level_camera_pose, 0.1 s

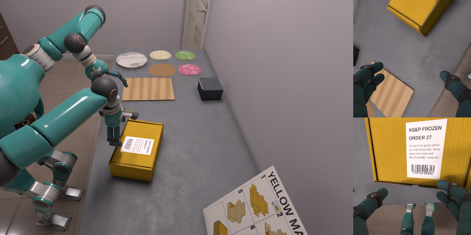R -166 603 535, 4 98 21, -6 22 -97, 87, tips 0 -52 145, 12 52 146, -12 52 146. L -232 579 743, 49 87 -3, -79 43 -43, 100, tips 0 59 146, 12 -58 146, -12 -58 147. Base. Camera 1537, 5 69 72, 100 -8 0
R459651384504598521494522403087t500500500i500500500m500500500 L442645436549587497421543457100t500500500i500500500m500500500 B500500500

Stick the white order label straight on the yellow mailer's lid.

R459651384504598521493522403087t500501500m500499500 Li500500501
